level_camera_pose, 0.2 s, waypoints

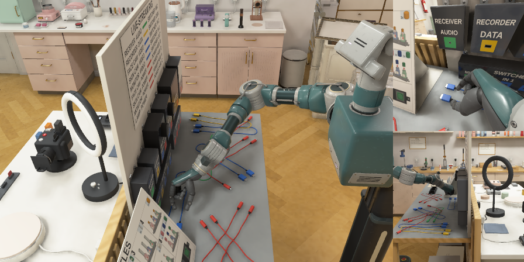R -83 907 822, -8 80 -59, -99 0 13, 15, tips 15 26 124, 15 68 125, 6 43 74, -10 40 66, -21 39 60. Base. Camera 972, -2 58 81, 100 3 0
R479727455492580441401500513015t500500500i500500500m500500500r500500500l500500500 B500500500

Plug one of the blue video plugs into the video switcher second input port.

Rt500499500i499501500r501500499
